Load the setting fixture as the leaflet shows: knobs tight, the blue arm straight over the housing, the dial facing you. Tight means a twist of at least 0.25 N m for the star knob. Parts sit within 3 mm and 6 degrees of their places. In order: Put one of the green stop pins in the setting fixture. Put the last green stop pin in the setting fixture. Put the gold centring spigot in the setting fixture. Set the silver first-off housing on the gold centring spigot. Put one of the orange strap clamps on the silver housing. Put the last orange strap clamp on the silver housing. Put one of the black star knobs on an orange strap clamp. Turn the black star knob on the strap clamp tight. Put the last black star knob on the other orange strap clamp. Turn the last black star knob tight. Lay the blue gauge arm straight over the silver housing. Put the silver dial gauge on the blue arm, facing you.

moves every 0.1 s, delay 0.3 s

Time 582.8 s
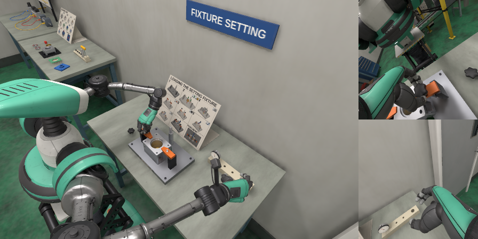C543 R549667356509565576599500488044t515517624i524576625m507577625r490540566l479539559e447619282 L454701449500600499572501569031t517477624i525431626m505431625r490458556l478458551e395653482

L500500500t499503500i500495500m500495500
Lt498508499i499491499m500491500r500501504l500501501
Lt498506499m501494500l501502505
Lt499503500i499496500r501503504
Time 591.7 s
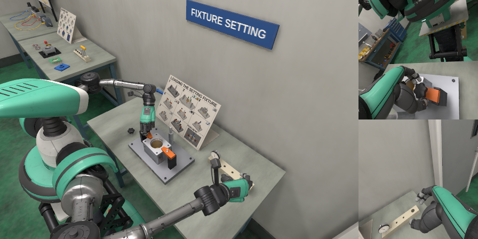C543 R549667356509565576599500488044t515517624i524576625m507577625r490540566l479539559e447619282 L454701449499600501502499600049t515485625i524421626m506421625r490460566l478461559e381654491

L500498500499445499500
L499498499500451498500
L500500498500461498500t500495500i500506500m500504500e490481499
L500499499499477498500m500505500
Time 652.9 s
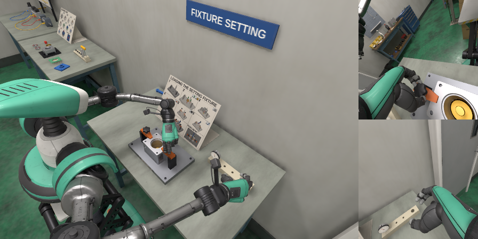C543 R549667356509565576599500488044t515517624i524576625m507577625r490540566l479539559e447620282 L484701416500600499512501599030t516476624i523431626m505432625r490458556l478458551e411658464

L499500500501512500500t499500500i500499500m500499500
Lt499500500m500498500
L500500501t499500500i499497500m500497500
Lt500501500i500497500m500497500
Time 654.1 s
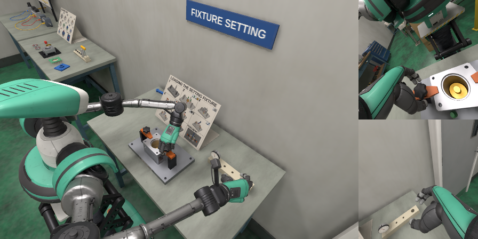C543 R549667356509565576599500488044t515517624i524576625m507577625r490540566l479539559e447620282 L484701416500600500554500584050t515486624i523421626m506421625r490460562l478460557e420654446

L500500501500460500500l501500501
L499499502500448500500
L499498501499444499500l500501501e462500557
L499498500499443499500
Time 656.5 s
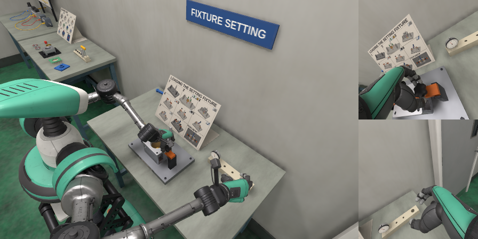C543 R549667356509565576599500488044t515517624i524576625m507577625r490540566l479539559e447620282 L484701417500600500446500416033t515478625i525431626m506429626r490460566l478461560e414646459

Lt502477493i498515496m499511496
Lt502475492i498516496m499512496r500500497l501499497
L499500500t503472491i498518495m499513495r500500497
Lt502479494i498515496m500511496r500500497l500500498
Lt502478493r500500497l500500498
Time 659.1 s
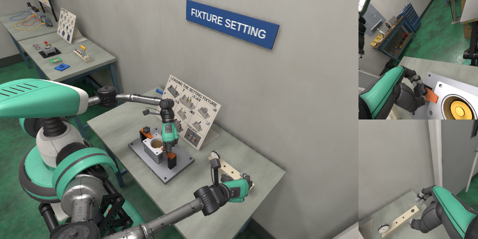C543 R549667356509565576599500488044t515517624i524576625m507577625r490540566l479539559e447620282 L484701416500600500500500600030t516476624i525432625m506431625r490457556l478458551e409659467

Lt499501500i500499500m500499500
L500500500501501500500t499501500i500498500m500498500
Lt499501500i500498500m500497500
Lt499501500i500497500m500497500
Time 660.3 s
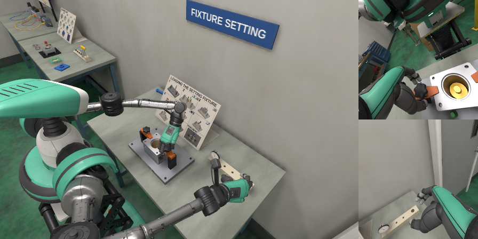C543 R549667356509565576599500488044t515517624i524576625m507577625r490540566l479539559e447620282 L484701416500600500554500584049t515486624i524421626m506421625r490459563l478461557e420654446

L498499501499444499500r500500501l501500501
L499498500499442499500e462488545
L499498499499444499500
L500498498498449499500l500500501e476467520
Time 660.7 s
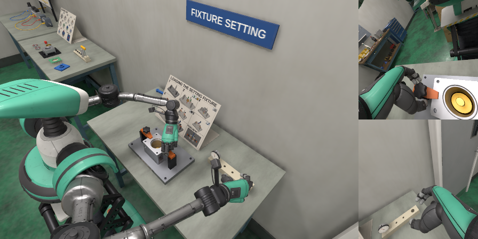C543 R549667356509565576599500488044t515517624i524576625m507577625r490540566l479539559e447620282 L484702417500600501507499600049t515486624i524421626m506421625r490459565l478461558e411654465

L500499499498453499500
L500499500499456499500
Re500500500 L499500499499458500500e497471495
L499500499500458500500e503495495
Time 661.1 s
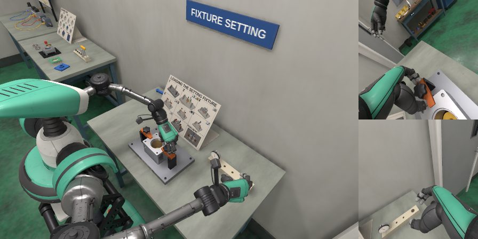C543 R549667356509565576599500488044t515517624i524576625m507577625r490540566l479539559e447620282 L484701416499600501430499572049t515486624i524421626m506421625r490459566l479461559e397642479

L499500499500452500500e510504492
L500499500500446499500
L501498499500443499500
L501500499500443500500
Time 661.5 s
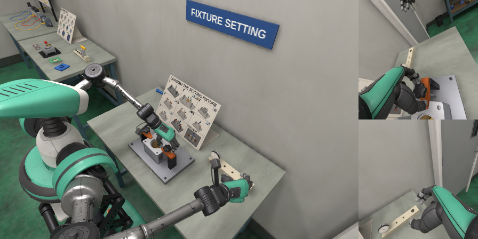C543 R549667356509565576599500488044t515517624i524576625m507577625r490540566l479539559e447620282 L484702416499600500404499528049t515486624i524421626m506421625r490459566l479461560e397636478

L501500499500443500500e533515463
L500500500501445500500t500498500i500503500m500502500e532536465
L498501500501462501500t500495500i500505500m500505500e521534477
Lt500495500i500506499
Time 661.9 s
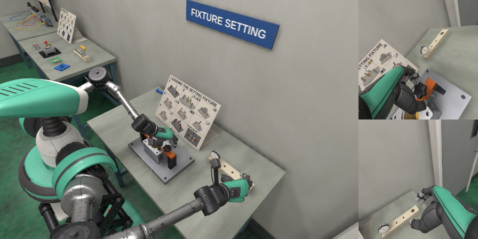C543 R549667356509565576599500488044t515517624i524576625m507577625r490540566l479539559e448619282 L484701417500600499411500455049t515486624i524421626m506421625r490459566l479461560e405635469

L498501500500496501500t500495500i500506499m500505500
Lt500496500i500505500m500505500
Lt500496500i500504500m500504500
Lt500496500i500499500m500499500
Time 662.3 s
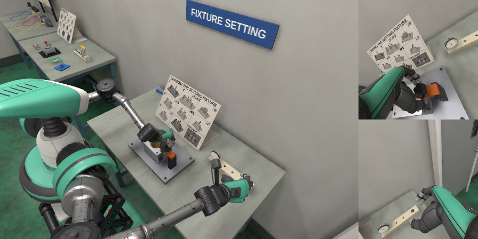C543 R549667356509565576599500488044t515517624i524576625m507577625r490540566l479539559e447620282 L484701416500600500445500416041t515482624i524426626m506426625r490459566l479461560e413645460

Lt500499500m500499500
Lt501490498i499506499m500506498r500500499l500500499
Lt502479494i498514497m500513496r500500497l500500497
Lt503469489i498519495m499517494
Lr500500497l501500497
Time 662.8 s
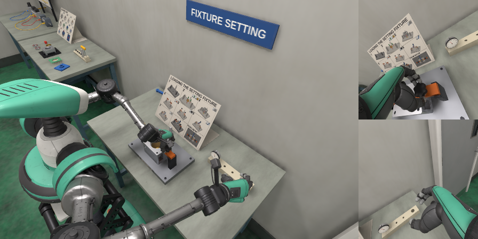C543 R549667356509565576599500488044t515517624i524576625m507577625r490540566l479539559e447620282 L484701416500600500446500416034t515477624i524428625m506428625r490459566l479461560e414645460

Lm499516494r500500497
Lt503470489l501499498
Lr500500497l500499498
hold
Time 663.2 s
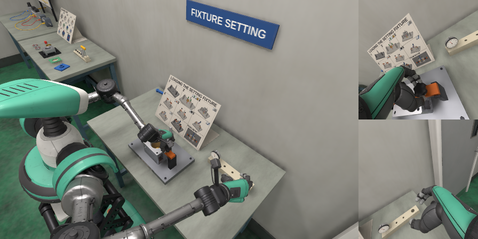C543 R549667356509565576599500488044t515517624i524576625m507577625r490540566l479539559e447620282 L484701416500600500446500416030t515475624i524430625m506430625r490460562l479461556e414645460

L500500500500507500500r499499497l500500498
L500500500500522500500e490503517
L500500501500535500500r500499498l500499498e483512528
L500499501500541500500
L500499500500541500500
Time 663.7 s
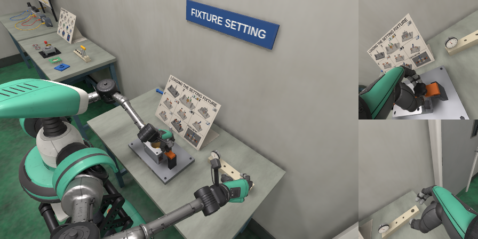C543 R549667356509565576599500488044t515517624i524576625m507577625r490540566l479539559e447620282 L484701416500600500441500420030t515475624i524430625m505430625r490459558l479460553e412646462

L500499500500541500500r499499499l500499499
L500499500500541500500
L500499500500541500500e480504520
L500499500500541500500
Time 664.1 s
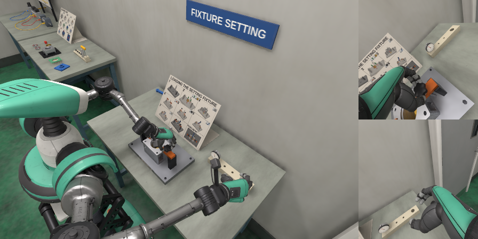C543 R549667356509565576599500488044t515517624i524576625m507577625r490540566l479539559e447620282 L484701416499600500407500462030t516475624i524430625m505431625r490458557l478459552e404649474

L500499500500542500500
L500499500500542500500
L500499499500541500500
L500499499500541500500
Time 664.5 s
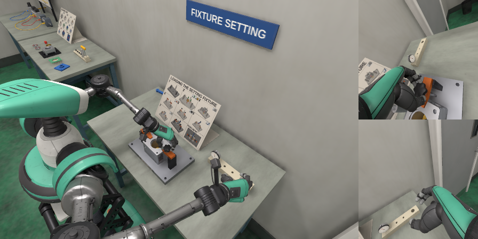C543 R549667356509565576599500488044t515517624i524576625m507577625r490540566l479539559e447620282 L484701417499600501401499511030t516475624i524430625m505431625r490458556l478458551e398651479

L499500499499542500500t500470489r500499500e508512492
L499500499500542500500
L499500499500542500500t497470489i498518495m501514495
L498500499500542500500
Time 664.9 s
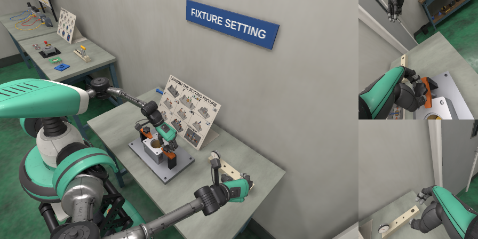C543 R549667356509565576599500488044t515517624i524576625m507577625r490540566l479539559e447620282 L484701417499600501422499563030t518475624i524430625m505432625r490458556l478458551e397656480

L498500499500543500500t493469489m501512495e525503472
L498500499500543500500e527492468
L498500499501543500500t489470489e528482464
L500500500501538500500t487470489i498514496m502513496
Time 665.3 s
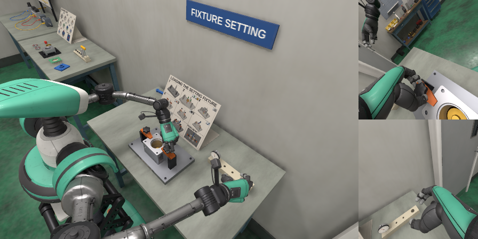C543 R549667356509565576599500488044t515517624i524576625m507577625r490540566l479539559e447619282 L484701416500600500468500595028t522475624i524431625m505433624r490457556l478458551e403660474

L503500501501528500500
L504500500501519500500t485472489i499510497m501514495
L505500500501515499500t483474489i499509497m500515494
L505500499501514499500
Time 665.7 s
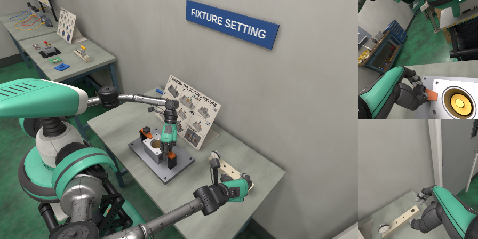C543 R548667356509565576599499488044t515517624i524576625m507577625r490540566l479539559e447620282 L483701416499600500523500597024t525473624i524436624m505432624r490457556l478458551e413656461

L505500499501514499500t494475490i498510497m499514494
L506500498501512500500
hold
L505499498
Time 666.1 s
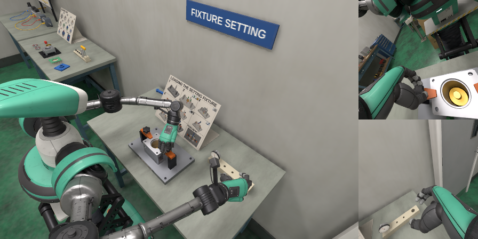C543 R548667356509565576599499488044t515517624i524576625m507577625r490540566l479539559e447620282 L482701417499600499545501589020t526469623i524437624m507431625r490457556l478458551e417656453

hold
hold
L502500499500500500500
hold
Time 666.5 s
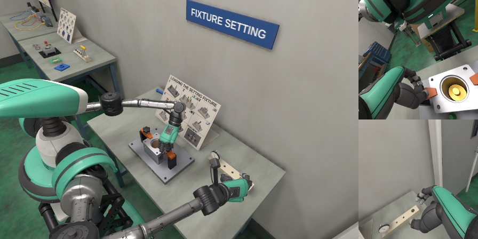C543 R548667356509565576599499488044t515517624i524576625m507577625r490540566l479539559e447620282 L482701417499600499554502584018t529467622i524437624m506432624r490457556l478458551e419655447

hold
Lt491474490i498513496m500517495
Lt493475490
Lt492480493i499509497m500513496r500500501l501501501
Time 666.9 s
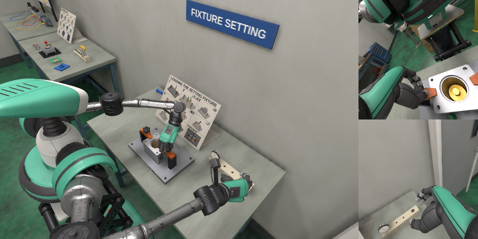C543 R548667356509565576599499488044t515517624i524576625m507577625r490540566l479539559e447620282 L482701417498600498554503584017t529467622i523437624m506432624r490457556l478458551e419655448

Lt490497499i500497500m500501498r500502504l501502503
Lt488514502i500486501m501490500r500503508l501501505
Lt487518501i501484501m501488500r500501505l501502507
Lt485519501i500487501m501489501r500500503
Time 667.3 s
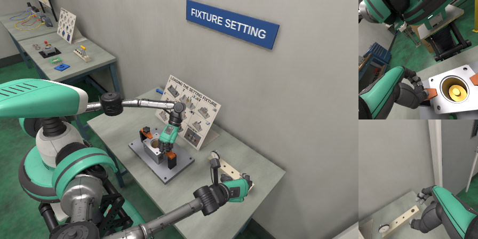C543 R548667356509565576599499488044t515517624i524576625m507577625r490540566l479539559e447620282 L482701417498600498555503584017t529468623i523438624m506433625r490457557l478458552e419655448

Lt489512499i500495500m500495500r500500502
Lt497503500m500499500r500500502l500500501
Lt501498500m500501500r500500502
hold
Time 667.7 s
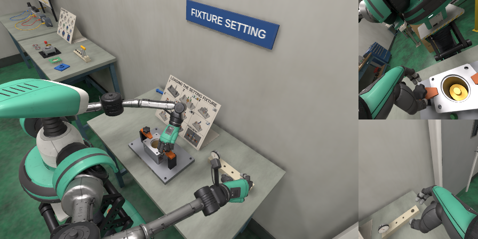C543 R549667356509565576599500488044t515517624i524576625m507577625r490540566l479539559e447620282 L483701416498600498554502584052t514488624i524421625m507420625r490459564l479461559e419655447

Lt502497500
hold
hold
L502499500502484499500e491497523
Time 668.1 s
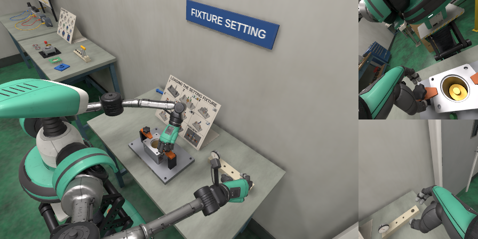C543 R549667356509565576599500488044t515517624i524576625m507577625r490540566l479539559e447620282 L483701417499600499554502584049t515486624i524421625m507421625r490460566l479461559e419655447

L504498500502468499500
L504498501500457499500e476499551
L503499500499450499500e467503553
L501499500499443499500
L499498499499442499500
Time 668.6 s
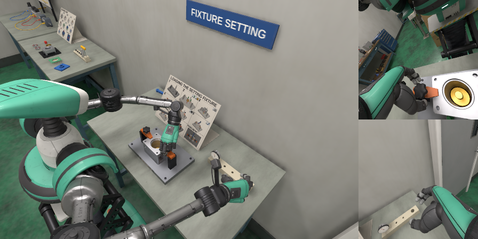C543 R549667356509565576599500488044t515517624i524576625m507577625r490540566l479539559e447620282 L484701416499600501530499595049t515485624i524421625m507421625r490459566l479461559e416654455

L499497499499444499500e469478533
L499498499499449499500
L500499499499453499500
L500499499499456499500e493461499
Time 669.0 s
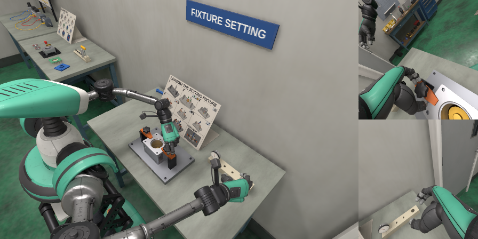C543 R549667356509565576599500488044t515517624i524576625m507577625r490540566l479539559e447620282 L485701416499600501456498590049t515485624i524421625m507421625r490459566l479461559e404654474

L499499499499457499500e497471496
L499499499499457499500e504494495
L500500499500462499500t500496500i500504500m500504500e508512496
L501500500500477499500i500505500m500505500
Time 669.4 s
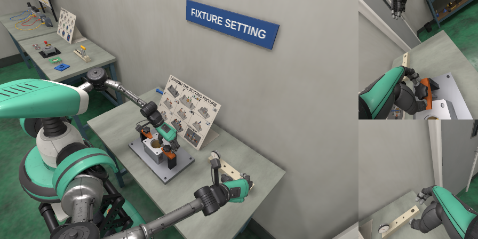C543 R549667356509565576599500488044t515517624i524576625m507577625r490540566l479539559e447620282 L485701416499600501411499545049t515485624i524421625m507421625r490459566l479461559e397640479

Lt500496500m500505500
Lt500497500i500504500m500505500
Lt500501500i500504500m500505500
Li500504500m500505500
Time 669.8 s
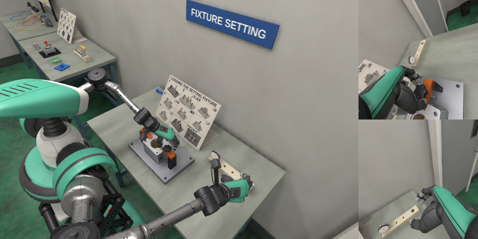C543 R549667356509565576599500488044t515517624i524576625m507577625r490540566l479539559e447620282 L485701416501600500400501505042t515482624i524425625m507425625r490459566l479461559e399640477

Li500504500m500505500
Li500504500m500505500
Li500504500m500502500
Li500504500m500499500
